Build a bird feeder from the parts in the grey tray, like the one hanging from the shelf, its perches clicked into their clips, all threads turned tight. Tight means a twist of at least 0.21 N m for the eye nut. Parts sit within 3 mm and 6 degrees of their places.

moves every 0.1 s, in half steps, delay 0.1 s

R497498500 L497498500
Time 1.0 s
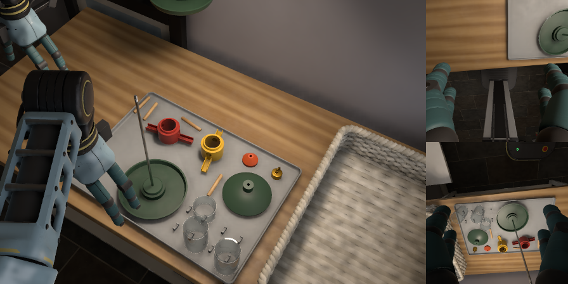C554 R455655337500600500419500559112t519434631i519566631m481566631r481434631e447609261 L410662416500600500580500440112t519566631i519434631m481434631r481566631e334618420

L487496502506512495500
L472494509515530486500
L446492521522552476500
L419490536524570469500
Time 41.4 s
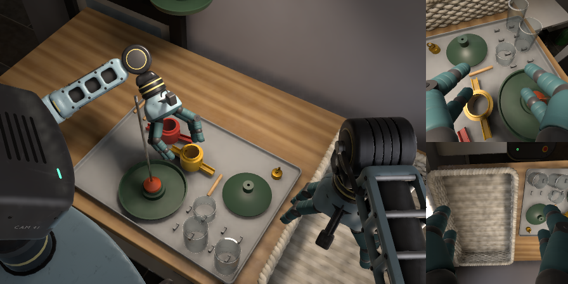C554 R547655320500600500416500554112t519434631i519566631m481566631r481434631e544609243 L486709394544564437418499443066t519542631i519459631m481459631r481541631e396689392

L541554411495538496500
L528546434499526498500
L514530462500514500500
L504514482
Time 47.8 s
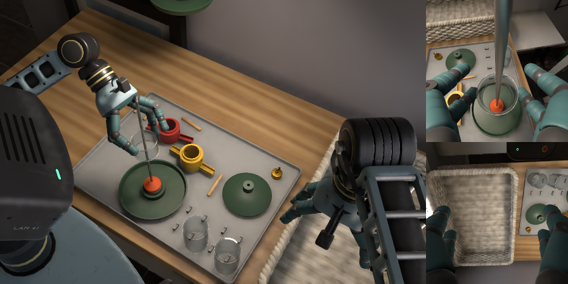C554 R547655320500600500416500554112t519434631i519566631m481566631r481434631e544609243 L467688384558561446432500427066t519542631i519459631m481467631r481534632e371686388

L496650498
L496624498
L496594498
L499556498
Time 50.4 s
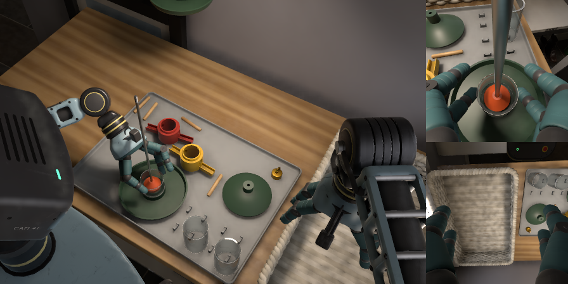C554 R547655320500600500416500554112t519434631i519566631m481566631r481434631e544609244 L468722383558562446432500427066t519542631i519459631m481467631r481534632e368694379

hold
hold
L499500498
L500502497
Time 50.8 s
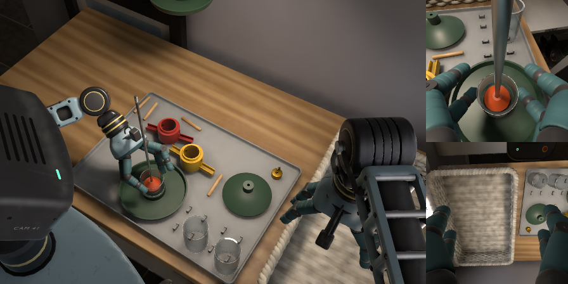C554 R547655320500600500416500554112t519434631i519566631m481566631r481434631e544609244 L468722383558562446432500427066t519542631i519459631m481467631r481534632e368694379

L500504497
L500508497
L499508498
L499510498
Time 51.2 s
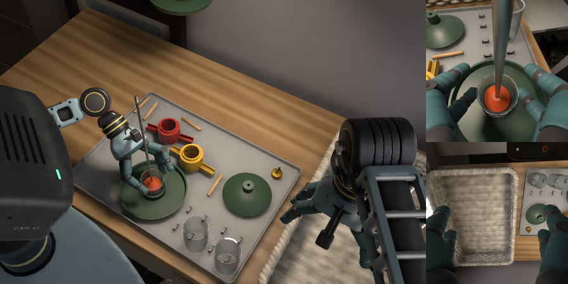C554 R547655320500600500416500553112t519434631i519566631m481566631r481434631e544609244 L468723383558561446432500427066t519542631i519459631m481467631r481534632e368695378

L499510498
L499500498
L500498497
hold
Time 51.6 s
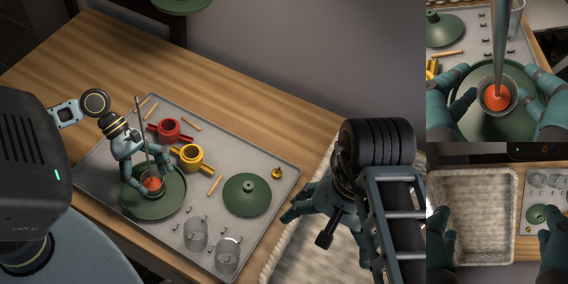C554 R547655319500600500416500553112t519434631i519566631m481566631r481434631e544609244 L468723383558562446432500427066t519542631i519459631m481467631r481534632e368695378

hold
hold
hold
hold
L500496497
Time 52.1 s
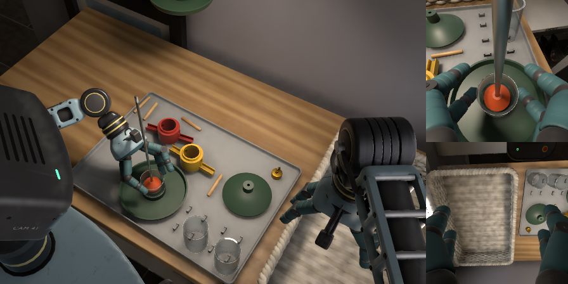C554 R547655320500600500416500554112t519434631i519566631m481566631r481434631e544609244 L468723383558562446432500427066t519542631i519459631m481468631r481534632e368695378

L500492497
L500490497
hold
hold
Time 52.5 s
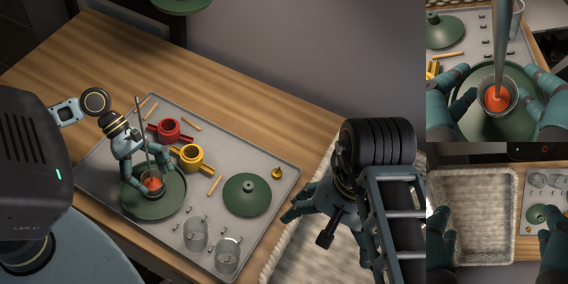C554 R547655320500600500416500554112t519434631i519566631m481566631r481434631e544609244 L468722383558562446432500427066t519542631i519459631m481468631r481534632e368694379

hold
hold
L499500498
L499502498
L496506498
